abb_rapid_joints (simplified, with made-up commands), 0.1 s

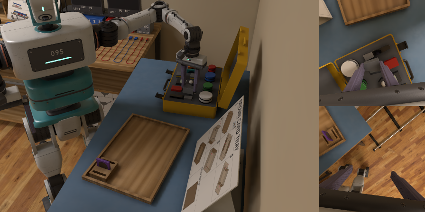R joints 118 57 -97 118 -69 97 -118, 372 -236 219, 0 0 -100, 0 -100 0, 128. L joints 78 108 -76 113 95 -90 -54, 278 531 113, 1 -1 -100, -86 -51 0, 49. Torso joints 371. Base. Camera 1299 -187 934, -70 38 -60, 48 88 0
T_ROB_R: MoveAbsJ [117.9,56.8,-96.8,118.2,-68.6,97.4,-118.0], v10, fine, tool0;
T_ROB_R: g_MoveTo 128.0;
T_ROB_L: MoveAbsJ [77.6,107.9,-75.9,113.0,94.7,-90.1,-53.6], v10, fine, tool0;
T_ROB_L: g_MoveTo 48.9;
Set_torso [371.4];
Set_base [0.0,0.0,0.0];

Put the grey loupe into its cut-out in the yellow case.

T_ROB_R: MoveAbsJ [117.9,56.7,-96.8,118.1,-68.6,97.4,-118.0], v10, fine, tool0;
T_ROB_L: MoveAbsJ [76.2,111.5,-76.9,111.3,94.7,-88.3,-45.0], v300, fine, tool0;
T_ROB_L: g_MoveTo 38.9;
Set_base [0.0,0.1,0.0];
